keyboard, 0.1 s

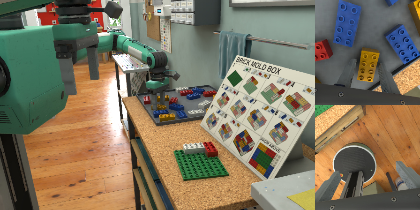R -167 145 586, 0 100 0, -18 0 -98, 110. L -15 425 1197, -2 100 0, -61 -1 -79, 44. Base. Camera 451, -2 33 94, 100 5 0

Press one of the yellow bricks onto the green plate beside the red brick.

L> x40
